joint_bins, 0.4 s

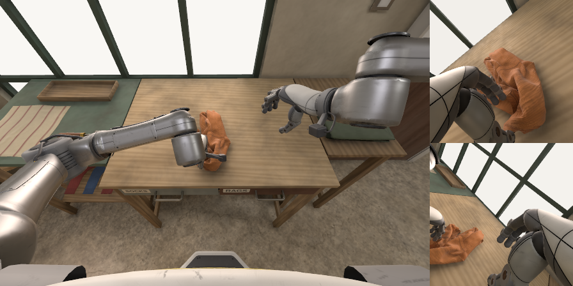R joints 82 85 -78 138 -130 45 -112, 497 -170 1080, 22 16 -96, 86 44 27, 57, tips 13 15 134, 25 88 135, 6 88 135, -11 87 131. L joints 47 36 -59 120 -156 95 -104, 502 47 869, 0 0 -100, -100 0 0, 55, tips 13 -15 134, 25 -87 136, 7 -86 135, -12 -87 132. Torso joints 763. Base. Head 0 53. Camera 130 -1 1454, 60 0 -80, 0 -100 0

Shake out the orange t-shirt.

121 85 120 104 129 170 146 133 128 127 128 128 128 128 128 126 128 128 128 128 131 132 132 134 134 132 128 136 128 128 128 128 128 128 128 128 128 128 128 128 128 128 128 128 128 128
